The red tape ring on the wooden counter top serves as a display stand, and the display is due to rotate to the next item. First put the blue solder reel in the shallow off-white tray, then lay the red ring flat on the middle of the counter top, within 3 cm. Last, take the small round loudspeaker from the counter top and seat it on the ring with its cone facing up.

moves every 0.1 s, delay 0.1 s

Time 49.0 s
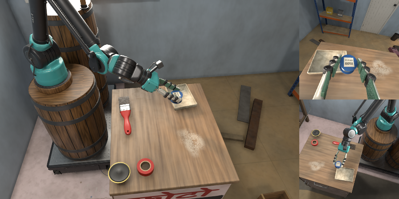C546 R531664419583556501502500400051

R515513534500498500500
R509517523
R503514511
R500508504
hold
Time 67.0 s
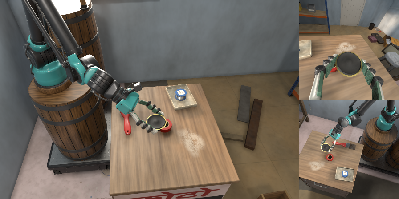C546 R509664380578557474469500405074

R515504523500495499500
R508504513500497499500
R503504506
hold
hold
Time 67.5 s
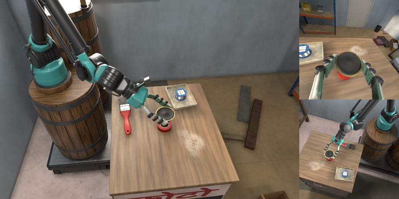C546 R517667390580556480476500403074

hold
hold
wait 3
R499508500
R499517500
R499518500
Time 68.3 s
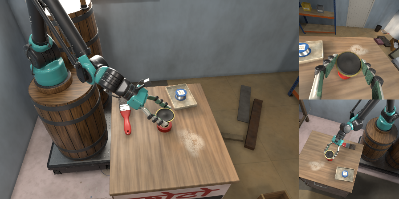C546 R517670390580556480476500403074

R499513501501499501500
R499506501
hold
R499499500
hold
R499499500500501500531
